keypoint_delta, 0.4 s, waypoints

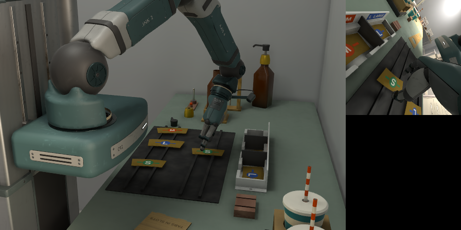R 101 486 1157, -25 96 10, -36 0 -93, 35, tips 15 13 125, 15 81 125, 6 43 74. Base. Camera 526, 0 33 95, 100 0 0

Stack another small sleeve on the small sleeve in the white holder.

R502525500501500504498500495t500500500i500500500m500500500 B500500500
